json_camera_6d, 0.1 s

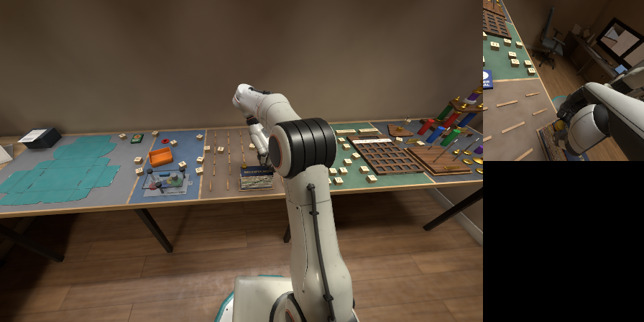R 119 10 789, 0 72 70, 64 53 -55, 31, tips 21 41 177, 34 93 178, 9 93 177, -14 59 89, -31 56 81. Base. Camera 1433, 0 -72 -69
{"arm": {"position": [0.119, 0.010, 0.789], "rotation": [0.769, -0.448, 0.457, 0.639, 0.534, -0.554], "gripper": 0.031, "thumb": [0.021, 0.041, 0.177], "index": [0.034, 0.093, 0.178], "middle": [0.009, 0.093, 0.177], "ring": [-0.014, 0.059, 0.089], "little": [-0.031, 0.056, 0.081]}, "base": [0.000, 0.000, 0.000]}

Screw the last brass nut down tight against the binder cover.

{"arm": {"position": [0.118, 0.006, 0.785], "rotation": [0.770, -0.446, 0.457, 0.638, 0.536, -0.553], "gripper": 0.031, "thumb": [0.021, 0.040, 0.177], "index": [0.034, 0.093, 0.178], "middle": [0.009, 0.092, 0.177], "ring": [-0.014, 0.059, 0.092], "little": [-0.030, 0.056, 0.082]}, "base": [0.000, 0.000, 0.000]}
